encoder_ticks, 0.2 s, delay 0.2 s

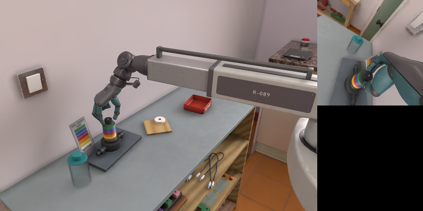R joints 11 90 201 33 -73 -65, 776 -39 1006, -1 -1 -100, 66 76 -1, 37, tips 15 21 122, 24 73 123, 6 73 122, -9 31 78, -18 32 68. Torso joints 713. Base. Camera 328 713 1535, 27 -83 -48, -95 -31 -1
2175,3067,201,2419,1219,1305,37,15,21,122,24,73,123,6,73,122,-9,31,78,-18,32,68,713,0,0,2048

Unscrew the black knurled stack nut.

2098,3067,138,2058,1446,2022,37,15,21,122,24,73,123,6,73,122,-9,31,78,-18,33,70,713,0,0,2048
